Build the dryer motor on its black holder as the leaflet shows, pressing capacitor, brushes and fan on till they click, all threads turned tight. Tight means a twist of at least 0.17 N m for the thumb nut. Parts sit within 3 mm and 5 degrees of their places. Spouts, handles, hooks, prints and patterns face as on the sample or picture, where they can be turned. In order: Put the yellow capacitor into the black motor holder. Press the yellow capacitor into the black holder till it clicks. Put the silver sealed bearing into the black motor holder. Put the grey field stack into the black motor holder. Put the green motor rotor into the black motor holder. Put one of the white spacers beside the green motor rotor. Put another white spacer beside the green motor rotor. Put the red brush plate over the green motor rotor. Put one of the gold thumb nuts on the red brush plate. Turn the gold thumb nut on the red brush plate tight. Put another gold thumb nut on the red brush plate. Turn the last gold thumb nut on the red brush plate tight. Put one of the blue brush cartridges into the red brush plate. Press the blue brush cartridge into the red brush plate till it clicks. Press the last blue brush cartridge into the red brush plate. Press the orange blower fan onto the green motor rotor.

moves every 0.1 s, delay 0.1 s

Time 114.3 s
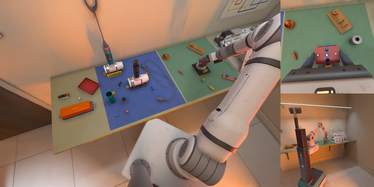C563 R615668405483587546593500536078e590555318 E528563

hold
R500500500
R500500500500500500511
hold
hold
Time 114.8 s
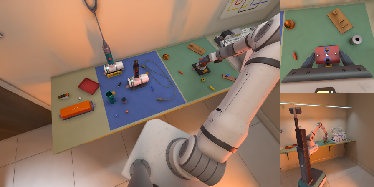C563 R616668405483587546593499536089e590555319 E528563

hold
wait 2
R499490500
R499479499
R500465499499500500500
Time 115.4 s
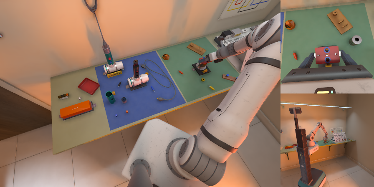C563 R615665405483587546593499536089e589553317 E528563

R500462495497501499460
R500476478491502497460
R498499456483504494460
R497523443477504493460
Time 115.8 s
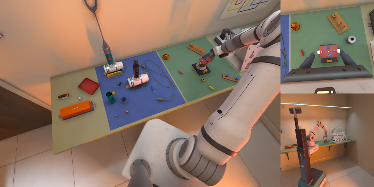C563 R615656396488593536594500533078e586545312 E528563

R495535443475503492466
R494540450477501493500
R495536461481500494500
R497529475487500496500
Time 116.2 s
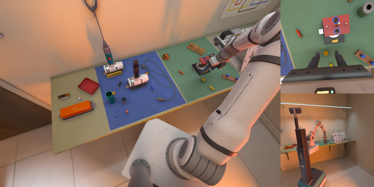C563 R613669377498600507595500531044e584546314 E528563

R498521488493501498500
R499511497
R500503499499500500500
R500500500
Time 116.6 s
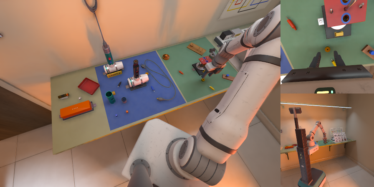C563 R613675374500600501595500530044e584549317 E528563

hold
hold
R500507500
R501515500
R501523500
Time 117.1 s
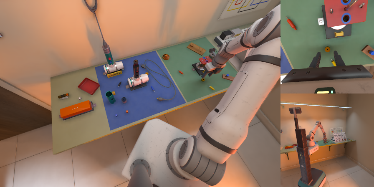C563 R613677374500600500595500530044e585551318 E528563

R501524500
R500520499
R500513499
R500506500
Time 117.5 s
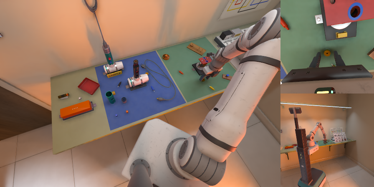C563 R613685374500600500595500530044e587556321 E528563

hold
R500500500
R500500499500500500460
R500500499500500500460
R500500500500500500460
